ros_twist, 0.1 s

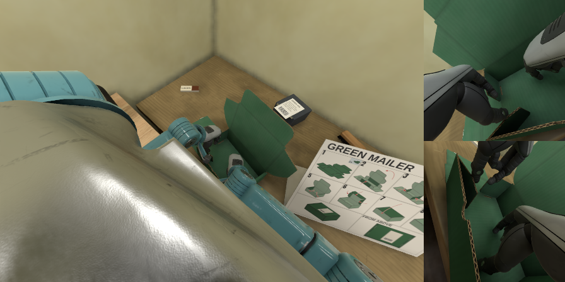R 305 156 17, 0 1 -100, 84 55 1, 40, tips 14 9 124, 15 84 126, 6 44 75. L 310 273 72, -1 0 -100, -100 -8 1, 16, tips 17 -25 124, 15 -69 125, 7 -43 74. Base. Head 45 60. Camera 82 46 657, 36 36 -86, 71 -71 0

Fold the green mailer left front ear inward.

right_twist: {linear: {x: 0.000, y: 0.000, z: 0.000}, angular: {x: 0.00, y: 0.00, z: 0.00}}
right_gripper: {position: 0.042}
right_thumb: {thumb_x: 0.000, thumb_y: 0.000, thumb_z: 0.000}
right_index: {index_x: 0.000, index_y: 0.000, index_z: 0.000}
right_middle: {middle_x: 0.000, middle_y: 0.000, middle_z: 0.000}
left_twist: {linear: {x: 0.043, y: 0.074, z: 0.071}, angular: {x: 0.01, y: -0.03, z: -0.11}}
left_gripper: {position: 0.018}
left_thumb: {thumb_x: -0.007, thumb_y: 0.011, thumb_z: -0.001}
left_index: {index_x: 0.000, index_y: 0.000, index_z: 0.000}
left_middle: {middle_x: 0.000, middle_y: 0.000, middle_z: 0.000}
cmd_vel: {linear: {x: 0.000, y: 0.000}, angular: {z: 0.00}}
head: {pan: 0.00, tilt: 0.00}
